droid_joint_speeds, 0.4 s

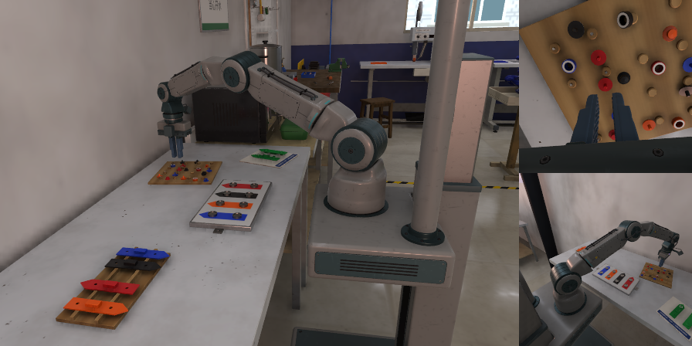R joints 21 59 -12 51 11 70 -113, 675 -305 72, 0 0 -100, -99 16 0, 14. Torso joints 485. Base. Camera 127 945 499, 18 -92 -36, -98 -18 -3

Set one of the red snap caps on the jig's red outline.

[0.01, 0.11, 0.03, 0.06, 0.00, -0.17, 0.00, 0.87, 0.000, 0.000, 0.000, 0.000]
